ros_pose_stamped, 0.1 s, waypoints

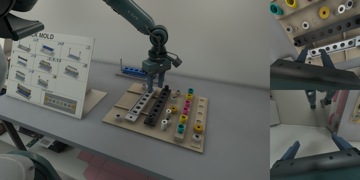R 317 -153 492, 0 0 -100, 0 100 0, 110. L 281 546 67, 0 1 -100, -78 -62 0, 44. Base. Camera 246 -42 425, -7 84 -54, 100 8 0
right_pose: {position: {x: 0.3167, y: -0.1533, z: 0.4923}, orientation: {x: 0.000, y: -1.000, z: 0.000, w: 0.000}}
right_gripper: {position: 0.1100}
left_pose: {position: {x: 0.2809, y: 0.5459, z: 0.0674}, orientation: {x: -0.901, y: 0.434, z: 0.001, w: 0.003}}
left_gripper: {position: 0.0438}
base: {forward: 0.0000, left: 0.0000, turn_left: 0.000}

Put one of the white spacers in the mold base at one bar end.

right_pose: {position: {x: 0.3170, y: -0.1535, z: 0.4922}, orientation: {x: 0.000, y: -1.000, z: -0.001, w: 0.000}}
left_pose: {position: {x: 0.3067, y: 0.4800, z: 0.0687}, orientation: {x: -0.857, y: 0.515, z: -0.002, w: 0.003}}
left_gripper: {position: 0.0448}
base: {forward: -0.0001, left: -0.0003, turn_left: 0.000}
